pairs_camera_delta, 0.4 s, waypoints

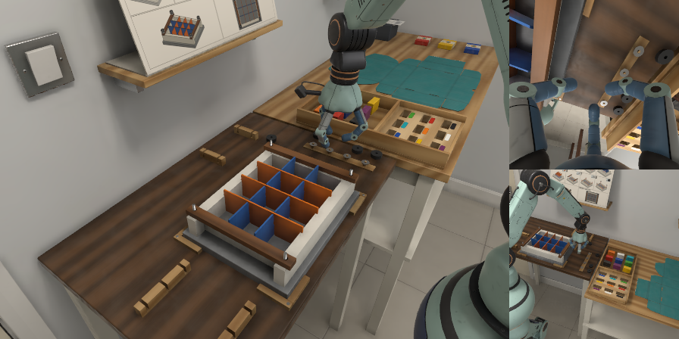R 191 -73 847, -1 80 59, 66 -44 60, 41, tips 0 -35 138, 22 13 133, -22 12 133. Base. Camera 554, -2 -79 -61

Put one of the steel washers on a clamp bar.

position x=+51 y=+10 z=+54 rotation rx=+1.7 ry=+5.0 rz=+2.2 grip=-12 thumb thumb_x=+0 thumb_y=+13 thumb_z=-5 index index_x=-3 index_y=-2 index_z=+0 middle middle_x=+3 middle_y=-2 middle_z=+0 | base forward=+0 left=+0 turn_left=+0.0
